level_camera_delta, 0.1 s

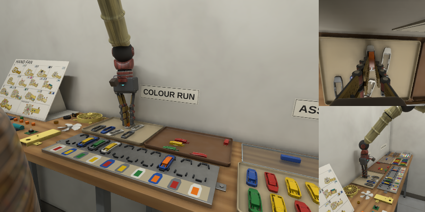R -119 232 724, 9 100 -3, 94 -9 -32, 13. Base. Camera 267, 1 22 98, 100 -4 0

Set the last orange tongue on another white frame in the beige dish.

R499503499500500500495
